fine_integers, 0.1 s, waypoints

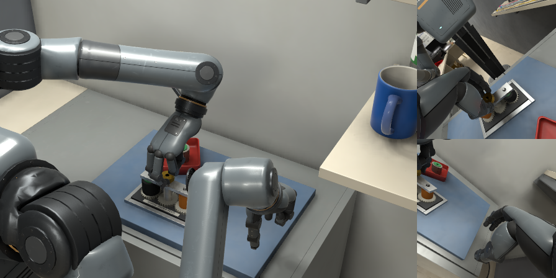R 434 -338 117, 1 0 -100, 100 -6 1, 60, tips 17 9 124, 27 85 125, 6 85 125, -13 40 66. L 497 -94 105, 0 0 -100, 99 -14 0, 21, tips 15 -28 123, 25 -66 124, 6 -65 124, -14 -43 56. Camera -315 -601 885, 72 37 -59, 46 -89 1
43352,-33807,11677,22840,21474,115,5963,1676,859,12373,2700,8469,12490,560,8475,12475,-1309,4000,6650,49711,-9433,10494,23689,20539,2,2058,1549,-2841,12306,2525,-6595,12415,560,-6502,12361,-1357,-4295,5625

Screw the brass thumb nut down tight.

43319,-33714,11707,22926,21472,4,6048,1684,825,12372,2741,8486,12492,560,8494,12477,-1335,4065,6576,49784,-9380,10480,20291,23905,18,2207,1557,-2782,12302,2524,-6686,12414,560,-6593,12352,-1347,-4299,5617
